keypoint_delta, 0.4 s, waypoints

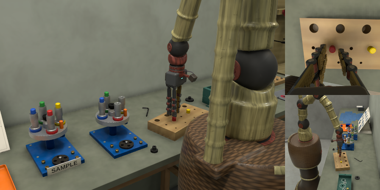R 146 527 1143, 0 100 0, 63 0 78, 29. Base. Camera 618, 0 37 93, 100 -1 0

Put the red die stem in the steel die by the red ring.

R501529501 B500500500
